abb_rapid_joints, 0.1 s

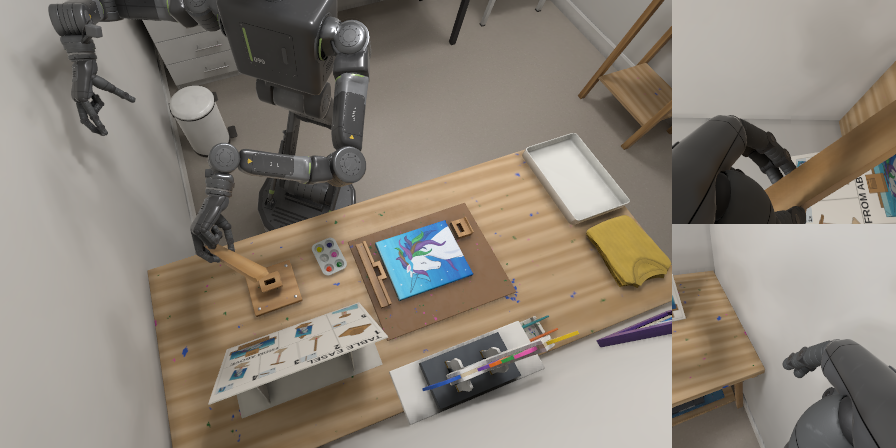R joints 64 79 -38 121 -90 74 -125, 408 -289 401, 0 44 -90, 100 -9 -4, 96, tips 15 -12 123, 23 106 124, 6 106 125, -10 40 66, -22 39 60. L joints 65 19 -59 93 4 -86 12, 627 123 319, 46 58 -67, -87 46 -19, 25, tips 14 -25 124, 23 -66 125, 5 -66 125, -10 -43 56, -22 -42 51. Torso joints 360. Base. Camera 820 499 1145, -40 -16 -90, -37 93 -1
T_ROB_R: MoveAbsJ [64.0,79.4,-37.5,120.8,-90.4,74.3,-125.3], vmax, fine, tool0;
T_ROB_R: g_MoveTo 96.0;
T_ROB_R: Set_thumb [15.1,-12.3,123.0];
T_ROB_R: Set_index [23.3,105.5,124.3];
T_ROB_R: Set_middle [6.1,106.3,125.3];
T_ROB_R: Set_ring [-9.8,40.3,66.3];
T_ROB_R: Set_little [-21.7,39.1,60.0];
T_ROB_L: MoveAbsJ [65.2,18.8,-58.8,92.7,4.3,-86.0,11.8], vmax, fine, tool0;
T_ROB_L: g_MoveTo 25.5;
T_ROB_L: Set_thumb [14.1,-25.4,124.0];
T_ROB_L: Set_index [22.6,-65.8,125.3];
T_ROB_L: Set_middle [5.4,-65.9,125.0];
T_ROB_L: Set_ring [-9.8,-43.0,56.2];
T_ROB_L: Set_little [-21.7,-41.6,50.7];
Set_torso [360.4];
Set_base [0.0,0.0,0.0];

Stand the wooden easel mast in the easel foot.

T_ROB_R: MoveAbsJ [63.9,79.5,-37.5,120.8,-90.4,74.2,-125.4], vmax, fine, tool0;
T_ROB_R: Set_thumb [14.9,-12.0,123.1];
T_ROB_R: Set_index [23.1,105.6,124.3];
T_ROB_R: Set_middle [5.9,106.3,125.3];
T_ROB_R: Set_ring [-9.8,40.5,66.5];
T_ROB_R: Set_little [-21.3,39.7,60.8];
T_ROB_L: MoveAbsJ [63.5,24.0,-62.3,96.0,1.7,-81.0,7.8], vmax, fine, tool0;
T_ROB_L: g_MoveTo 10.6;
T_ROB_L: Set_thumb [18.1,-65.3,106.0];
T_ROB_L: Set_index [21.3,-43.9,117.3];
T_ROB_L: Set_middle [5.0,-46.1,115.9];
T_ROB_L: Set_ring [-9.9,-43.2,56.1];
T_ROB_L: Set_little [-21.3,-41.6,50.6];
